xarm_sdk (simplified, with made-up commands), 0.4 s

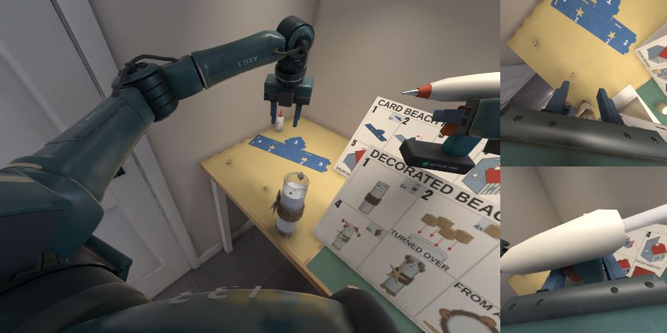R 539 -154 392, 87 23 -44, 26 -96 1, 55. L 595 169 274, 17 3 -99, 19 -98 0, 50. Base. Camera 103 37 566, 65 32 -69, 44 -90 0
right.set_servo_cartesian([538.5, -153.8, 392.5, 179.3, -64.1, 15.8])
right.set_gripper_position(425)
left.set_servo_cartesian([594.6, 169.2, 274.3, 179.9, -9.8, 11.2])
left.set_gripper_position(384)
base.move(0.0, 0.0, 0.0)

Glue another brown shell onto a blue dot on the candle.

right.set_servo_cartesian([538.3, -154.0, 393.3, 179.5, -64.2, 15.7])
right.set_gripper_position(406)
left.set_servo_cartesian([594.6, 169.0, 274.1, 180.1, -9.8, 11.2])
base.move(-17.9, -24.5, 6.1)
